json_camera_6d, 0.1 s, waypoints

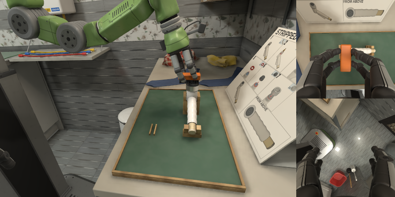R -233 147 233, 20 86 47, 44 35 -82, 126, tips 18 -74 147, 18 74 147, -18 74 147, -18 -74 147. L 133 -77 549, 41 84 36, -23 48 -85, 22, tips 19 19 145, 18 -19 146, -18 -18 145, -18 19 145. Base. Camera 360, -7 -88 -47
{"right": {"position": [-0.233, 0.147, 0.233], "rotation": [0.875, -0.373, 0.309, 0.442, 0.353, -0.825], "gripper": 0.126, "thumb": [0.018, -0.074, 0.147], "index": [0.018, 0.074, 0.147], "middle": [-0.018, 0.074, 0.147], "ring": [-0.018, -0.074, 0.147]}, "left": {"position": [0.133, -0.077, 0.549], "rotation": [0.884, -0.261, -0.388, -0.231, 0.478, -0.847], "gripper": 0.022, "thumb": [0.019, 0.019, 0.145], "index": [0.018, -0.019, 0.146], "middle": [-0.018, -0.018, 0.145], "ring": [-0.018, 0.019, 0.145]}, "base": [0.000, 0.000, 0.000]}

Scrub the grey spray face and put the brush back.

{"right": {"position": [-0.232, 0.147, 0.233], "rotation": [0.875, -0.372, 0.309, 0.442, 0.353, -0.825], "gripper": 0.126, "thumb": [0.018, -0.074, 0.147], "index": [0.018, 0.074, 0.147], "middle": [-0.018, 0.074, 0.147], "ring": [-0.018, -0.074, 0.147]}, "left": {"position": [0.143, -0.074, 0.546], "rotation": [0.885, -0.252, -0.391, -0.236, 0.481, -0.844], "gripper": 0.007, "thumb": [0.018, -0.001, 0.137], "index": [0.018, 0.011, 0.131], "middle": [-0.018, 0.010, 0.132], "ring": [-0.018, -0.010, 0.132]}, "base": [-0.001, 0.000, 0.000]}
